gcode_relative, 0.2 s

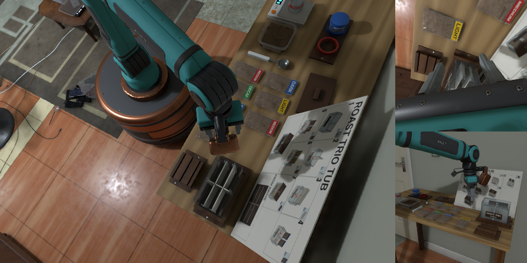R 719 169 926, 8 -3 -100, 36 93 0, 67. Camera 984 97 1640, -39 1 -92, 45 87 -18

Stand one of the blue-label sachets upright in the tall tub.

G91 G1 X-18.8 Y15.9 Z-9.2 A0.1 B0.3 C8.0 S67.4
